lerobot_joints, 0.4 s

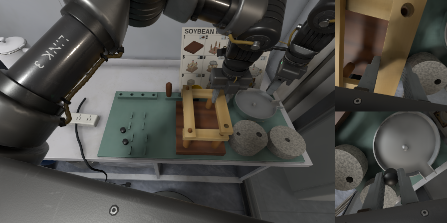R joints 116 26 -128 87 -65 24 78, 589 -278 961, 0 1 -100, 94 -34 0, 22. L joints 113 -17 -114 74 -66 29 13, 500 -95 958, 0 0 -100, 18 -98 0, 35. Torso joints 694. Base. Head 12 55. Camera 121 15 1379, 56 12 -82, 21 -98 0
{"right_j1.pos": 116.0, "right_j2.pos": 26.5, "right_j3.pos": -127.9, "right_j4.pos": 87.1, "right_j5.pos": -65.1, "right_j6.pos": 24.5, "right_j7.pos": 78.1, "right_grip.pos": 20, "left_j1.pos": 112.5, "left_j2.pos": -17.2, "left_j3.pos": -113.8, "left_j4.pos": 74.2, "left_j5.pos": -66.1, "left_j6.pos": 28.8, "left_j7.pos": 13.5, "left_grip.pos": 32, "t1.pos": 694.1, "forward.pos": 0.0, "left.pos": 0.0, "turn_left.pos": 0.0, "pan.pos": 12.1, "tilt.pos": 55.0}

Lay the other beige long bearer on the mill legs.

{"right_j1.pos": 116.0, "right_j2.pos": 26.5, "right_j3.pos": -127.9, "right_j4.pos": 87.2, "right_j5.pos": -65.2, "right_j6.pos": 24.5, "right_j7.pos": 78.2, "right_grip.pos": 0, "left_j1.pos": 111.3, "left_j2.pos": -17.4, "left_j3.pos": -114.1, "left_j4.pos": 74.3, "left_j5.pos": -65.8, "left_j6.pos": 27.6, "left_j7.pos": 14.3, "left_grip.pos": 0, "t1.pos": 694.1, "forward.pos": 0.0, "left.pos": 0.0, "turn_left.pos": 0.0, "pan.pos": 12.1, "tilt.pos": 55.0}
